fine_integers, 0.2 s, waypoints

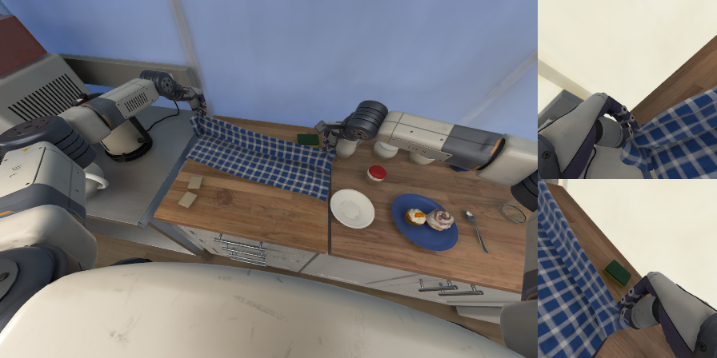R 610 -116 117, 0 -1 -100, 97 26 0, 0, tips 16 37 124, 24 47 125, 6 47 125, -11 43 56, -22 41 51. L 732 415 114, 11 -2 -99, -98 17 -11, 0, tips 15 -41 124, 26 -50 125, 6 -51 125, -10 -43 56, -22 -42 51. Base. Camera 120 12 589, 56 10 -83, 17 -98 0
60963,-11557,11735,19105,24866,-106,0,1576,3703,12414,2437,4738,12480,565,4699,12476,-1054,4264,5574,-2204,4149,5082,73239,41498,11430,-19793,23426,-1309,0,1492,-4100,12383,2586,-4964,12466,643,-5098,12491,-1007,-4336,5575,-2180,-4172,5086,0,0,0

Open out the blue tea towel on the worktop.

62419,-11651,6014,18777,25113,-105,0,1909,6967,10821,1813,3269,11788,436,3339,11659,-986,4169,5634,-2151,4120,5107,75197,41443,5730,-19923,23599,-802,0,1884,-7107,10824,2017,-3785,11843,471,-3713,11636,-1020,-4306,5565,-2109,-4077,5159,-2,22,1
